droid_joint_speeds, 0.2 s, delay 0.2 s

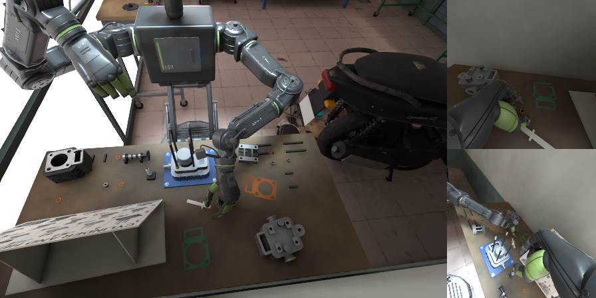R joints 101 38 -49 98 98 -96 36, 429 -104 1140, -13 20 -97, 82 57 1, 11, tips 15 28 124, 16 64 126, 6 43 74, -10 40 66, -21 39 59. L joints 83 32 -89 88 41 -58 112, 654 83 853, 29 -49 -82, -87 -50 -1, 14, tips 15 -26 125, 15 -67 125, 6 -43 74, -10 -40 67, -21 -39 60. Torso joints 298. Base. Camera 856 76 1498, -55 9 -83, 11 99 3

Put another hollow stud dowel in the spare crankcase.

[0.00, 0.00, 0.00, 0.00, 0.00, 0.00, 0.00, 0.89, 0.000, 0.000, 0.000, 0.000, 0.000, 0.000, 0.000, 0.000, 0.000, 0.000, 0.000, 0.000, 0.000, 0.000, 0.000, -0.12, -0.02, -0.01, -0.13, -0.09, 0.14, -0.02, 0.86, 0.000, 0.000, 0.000, 0.000, 0.000, 0.000, 0.000, 0.000, 0.000, 0.000, 0.000, 0.000, 0.000, 0.000, 0.000, 0.000, 0.000, 0.000, 0.00]
